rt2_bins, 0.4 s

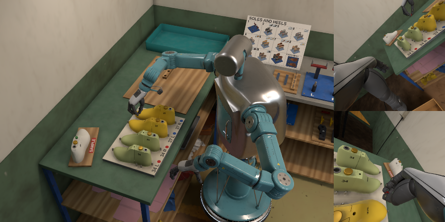R 578 -148 972, 0 0 -100, 96 28 0, 3, tips 15 38 124, 24 53 126, 6 60 125. L 449 350 997, 0 0 -100, -87 50 0, 96, tips 15 12 123, 21 -106 124, 4 -106 125. Base. Camera 718 1247 2246, -15 -72 -67, -97 23 -3

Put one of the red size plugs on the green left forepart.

0 149 202 128 126 127 160 255 128 131 127 128 127 128 128 126 128 128 128 128 128 128 128 0 128 128 128 128 128 128 128 128 128 128 128 128
